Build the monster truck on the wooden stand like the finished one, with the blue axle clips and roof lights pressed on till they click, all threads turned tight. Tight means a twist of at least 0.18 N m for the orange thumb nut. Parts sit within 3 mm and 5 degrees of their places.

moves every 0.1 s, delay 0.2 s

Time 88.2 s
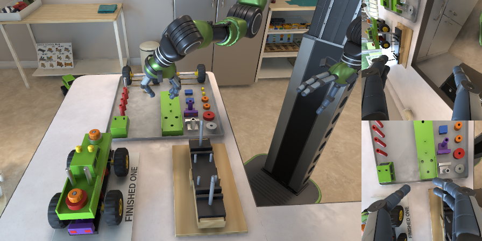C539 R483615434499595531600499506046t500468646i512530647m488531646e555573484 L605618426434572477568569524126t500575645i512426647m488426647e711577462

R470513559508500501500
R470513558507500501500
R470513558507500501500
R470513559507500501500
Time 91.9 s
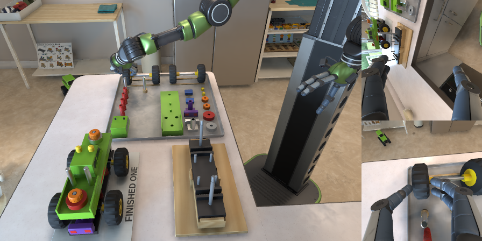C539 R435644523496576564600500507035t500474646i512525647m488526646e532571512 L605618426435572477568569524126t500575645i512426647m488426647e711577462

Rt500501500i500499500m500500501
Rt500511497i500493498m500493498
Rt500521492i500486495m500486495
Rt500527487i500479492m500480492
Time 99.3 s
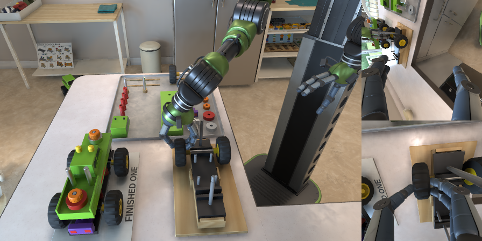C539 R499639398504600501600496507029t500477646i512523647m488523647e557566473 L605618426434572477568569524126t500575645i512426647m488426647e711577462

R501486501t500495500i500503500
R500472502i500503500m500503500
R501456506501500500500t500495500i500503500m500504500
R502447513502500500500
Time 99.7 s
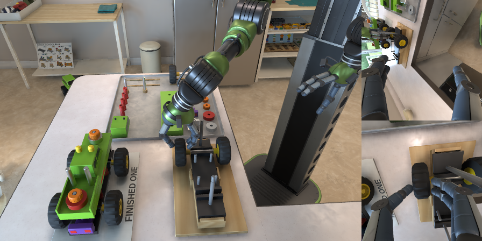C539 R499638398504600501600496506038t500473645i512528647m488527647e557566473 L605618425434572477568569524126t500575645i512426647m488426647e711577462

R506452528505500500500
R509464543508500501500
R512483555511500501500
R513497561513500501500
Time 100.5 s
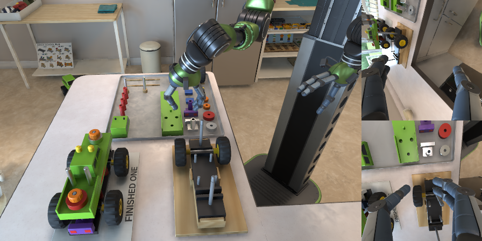C539 R504618422502599516600497506046t500468645i512530647m488531647e564579487 L605618426434572477568569524126t500575645i512426647m488426647e711577462

R513512563513500501500
R513511563513500501500
R514511563513500501500
R514511563513500501500
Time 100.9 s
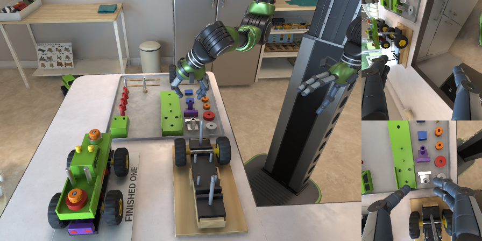C539 R508622445500595531600498505046t500468645i512530647m488531647e571586500 L605618426434572477568569524126t500575645i512426647m488426647e711577462

R514511563513500501500
R513511563513500501500
R513511563512500501500
R513512563512500501500
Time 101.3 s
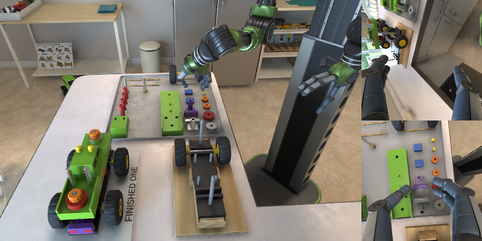C539 R512626467499589545600498505046t500468645i512530647m488531647e579591513 L605618426434572477568569524126t500575645i512426647m488426647e711577462

R513511563513500501500
R514511562513500501500
R514511562513500501500
R513512562512500501500
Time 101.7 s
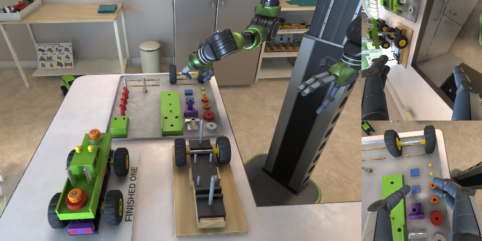C539 R517630489498582557600499505046t500468645i512530647m488531647e587593526 L605618426434572477568569524126t500575645i512426647m488426647e711577462

R513512562512499501500
R513511560512499501500
R511509552511499501500
R509507540508500501500
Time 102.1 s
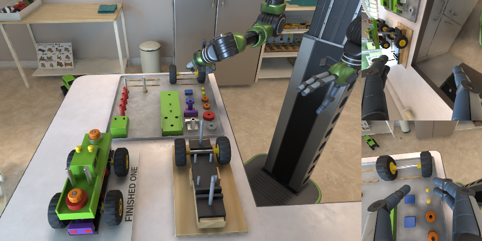C539 R521634512497573569600499505046t500468645i512530647m488531647e598593538 L605618426434572477568569524126t500575645i512426647m488426647e711577462

R505505524505500501500
hold
hold
hold
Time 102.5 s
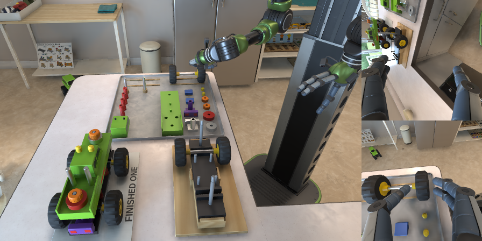C539 R524636527496565576600500506046t500468645i512530647m488531647e606591545 L606617426434572477568569524126t500575645i512426647m488426647e711577462

hold
hold
hold
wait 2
R500500499
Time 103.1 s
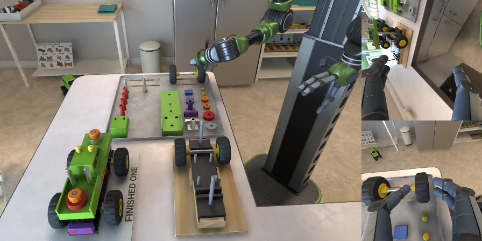C539 R524637528496564577600500506046t500468645i512530647m488531647e606591545 L606617426434572477568569524126t500575645i512426647m488426647e711577462

hold
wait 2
R500509499
R500518497t500504500i500495499m500495499
R500524497500499499500t500505500i500494499
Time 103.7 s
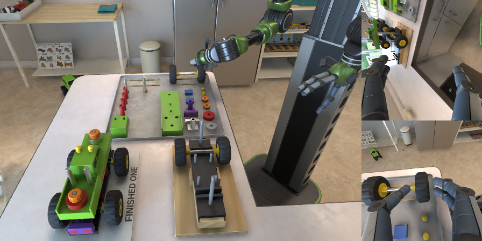C539 R524637527496564577600500506046t500468645i512530647m488531647e606591545 L605618426434572477568569524126t500575645i512426647m488426647e711577462

R500523498t500505500i500494500m500495500
R501515500t500505500i500495500m500496500
R501507500t500505500i500495500m500496500
Rt500505500i500495500m500495500
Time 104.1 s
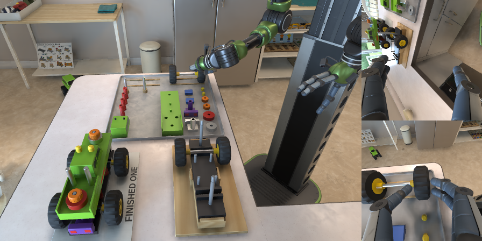C539 R524644527496564577600499506037t500472645i512525646m488527646e604591544 L605618426434572477568569524126t500575645i512426647m488426647e711577462

Rt500502500i500499500m500496500
Rt500499500m500496500
Rt500506498i500495498m500497499
Rt500516494i500487496m500490497
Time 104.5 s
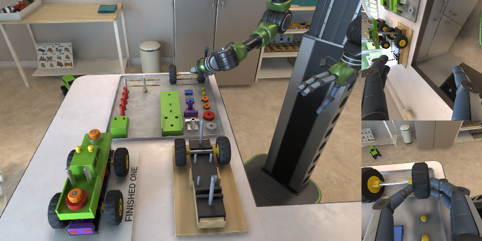C539 R524645526496564577600499507030t500476646i512522647m488522647e604591544 L606617426434572477568569524126t500575645i512426647m488426647e711577462

Rt500526489i500481493m500483493
Rt500526489i500479493m500481493
Ri500479492
hold
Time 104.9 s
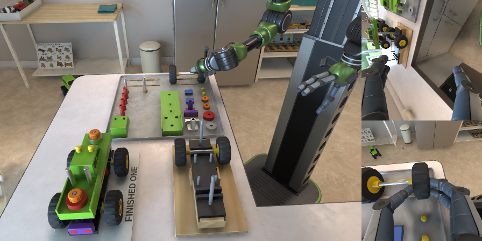C539 R524645527496564576600499506026t500478644i512521646m488521646e604591544 L605618426434572477568569524126t500575645i512426647m488426647e711577462

R500497500
R500485500m500481493
R500470500500501500500
R500452497499501500500
R501441491498500500500
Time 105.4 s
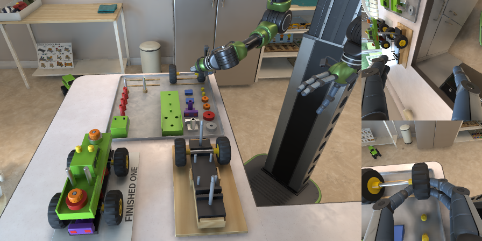C539 R524643526496564576600499507026t500478644i512521646m488521646e604591544 L605618426434572477568569524126t500575645i512426647m488426647e711577462

R502441477495500500500
R503449462491500500500
R503463448488500500500
R504476439485500499500
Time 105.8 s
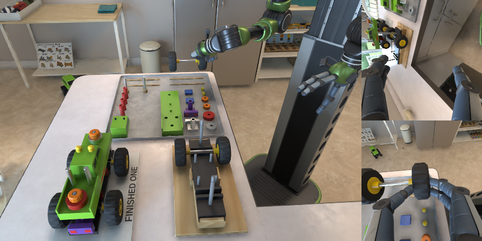C539 R524624522496568573600499506026t500478644i512521646m488521646e604591544 L606617426434572477568569524126t500575645i512426647m488426647e711577462

R504486435484500499500
R504491433483500499500
R504492433483500499500
R505492433482500499500
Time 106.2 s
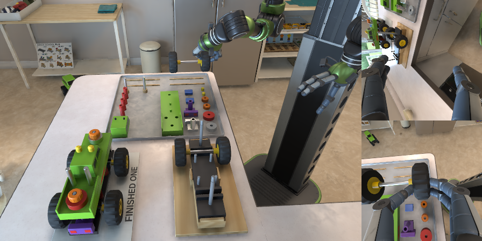C539 R526616500496580560600499507026t500478644i512521646m488521646e595593537 L605618426435572477568569524126t500575645i512426647m488426647e711577462

R505492433482500499500
R505492433482500499500
R505492433483500499500
R505492434483500499500
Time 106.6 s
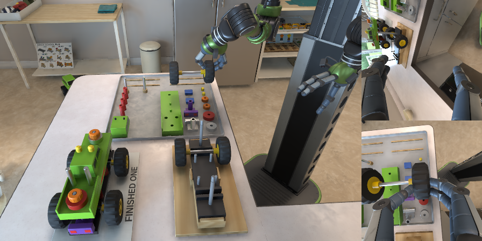C539 R527613476498591542600499507026t500478644i512521646m488521646e587593525 L605618426435572477568569524126t500575645i512426647m488426647e711577462

R504492434483500499500
R504492434482500499500
R505492434482500499500
R505492435482500499500
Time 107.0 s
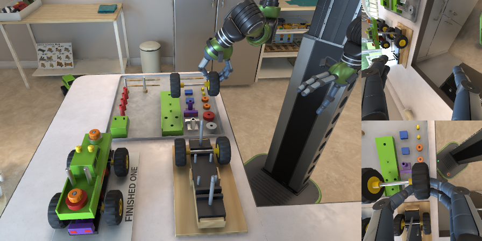C539 R529611452499597523600499507026t500478644i512521646m488521646e582591513 L605618426435572477568569524126t500575645i512426647m488426647e711577462

R505492435482500499500
R505492435482500499500
R505492434482500500500
R505493434482500500500
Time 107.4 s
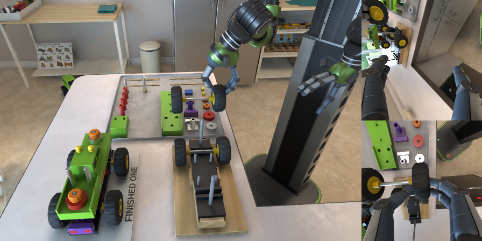C539 R531609428501600503600499507026t500478644i512521646m488521646e578588502 L605618426435572477568569524126t500575645i512426647m488426647e711577462

R505493435482500500500
R505493435482500499500
R505492435482500499500
R504493435482500499500
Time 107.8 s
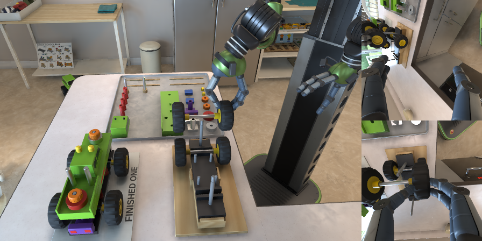C539 R532606403502598482600500507026t500478644i512521646m488521646e576584491 L605618425435572477568569524126t500575645i512426647m488426647e711577462

R504498436482500500500
R504507438483500500500
R503525448485500500500
R502542461489500500500
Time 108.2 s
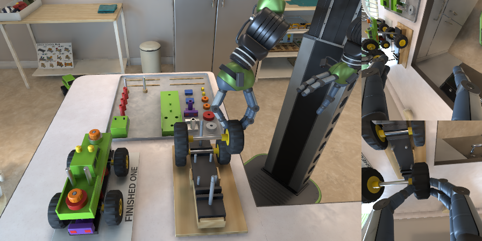C539 R534605379503592462600499507026t500478644i512521646m488521646e575579482 L605618425434572477568569524126t500575645i512426647m488426647e711577462

R502558478493500500500
R501562491
R500558500
R500546503
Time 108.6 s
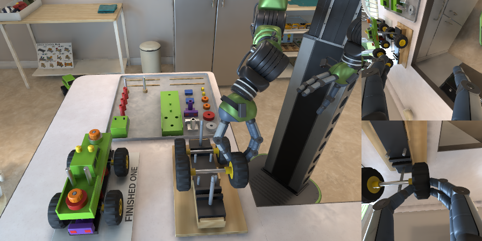C539 R535620365504587451600499507026t500478644i512521646m488521646e575575477 L606618425434572477568569524126t500575645i512426647m488426647e711577462

R500527504
hold
R500502502
Rt500524490m500480492
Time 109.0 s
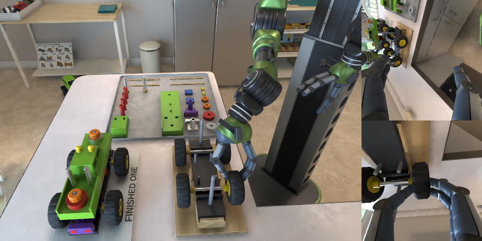C539 R535635365504587451600499507026t500478644i512521646m488521646e575575476 L605618425434572477568569524126t500575645i512426647m488426647e711577462

hold
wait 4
R500498503499500501500
hold
R500498503
